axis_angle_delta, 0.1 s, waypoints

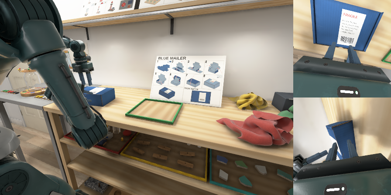R 408 -34 71, 91 0 -42, -42 1 -91, 31. L 468 25 132, 9 0 -100, -1 -100 0, 39. Base. Camera -182 -588 321, 89 32 -34, 33 -94 -3

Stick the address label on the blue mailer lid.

right position: 0.6 -5.0 2.4; rotation: 0.01 1.00 0.00 2.8; gripper: 4.4
left position: 0.5 3.3 1.4; rotation: 0.09 0.31 0.95 1.0; gripper: 5.0
base: 0.0 0.0 0.0
